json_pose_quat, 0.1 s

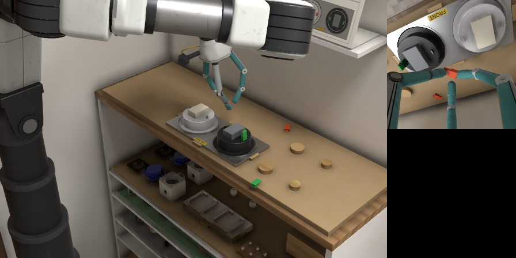R 511 -147 967, 24 -10 -97, 78 61 13, 17, tips 0 -18 199, 12 10 198, -11 7 198. Base. Camera -375 -1000 1688, 56 63 -55, 74 -67 -2
{"arm": {"position": [0.511, -0.147, 0.967], "rotation": [0.132, 0.442, 0.887, 0.009], "gripper": 0.017, "thumb": [0.000, -0.018, 0.199], "index": [0.012, 0.010, 0.198], "middle": [-0.011, 0.007, 0.198]}, "base": [0.000, 0.000, 0.000]}

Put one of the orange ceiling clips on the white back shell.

{"arm": {"position": [0.484, -0.100, 0.966], "rotation": [0.131, 0.576, 0.807, -0.012], "gripper": 0.002, "thumb": [0.000, -0.014, 0.198], "index": [0.009, 0.006, 0.197], "middle": [-0.010, 0.006, 0.197]}}
